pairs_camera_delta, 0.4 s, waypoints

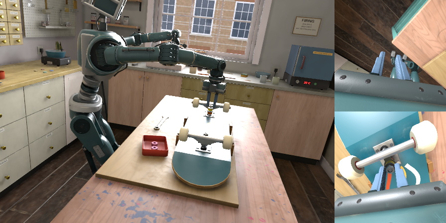R 227 -35 1296, -11 94 33, 92 22 -32, 23. L 41 -347 1820, -10 94 32, 27 34 -90, 26. Base. Camera 492, 10 -94 -32

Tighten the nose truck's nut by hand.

R: position x=+0 y=-2 z=-1 rotation rx=+0.6 ry=-6.1 rz=-2.2 | L: position x=+0 y=+0 z=+0 rotation rx=+0.0 ry=+0.0 rz=+0.0 | base forward=+0 left=+0 turn_left=+0.0
